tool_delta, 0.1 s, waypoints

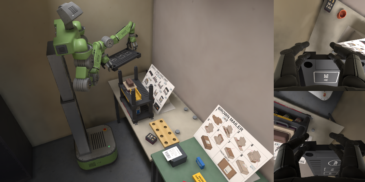R -297 925 1534, 20 96 19, -73 1 69, 54, tips 19 -35 146, 18 35 146, -18 36 146, -18 -36 147. L -76 916 1909, 0 100 0, 72 0 -69, 55, tips 18 36 147, 18 -35 147, -18 -35 147, -18 35 147. Base. Camera 2022, -2 62 78, 100 3 0

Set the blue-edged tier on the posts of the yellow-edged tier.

R493501496500497501500t500501500i500500500m500505501r500510498 L490505502499499503501t500500500i500500500m500507499r500508500 B494497502
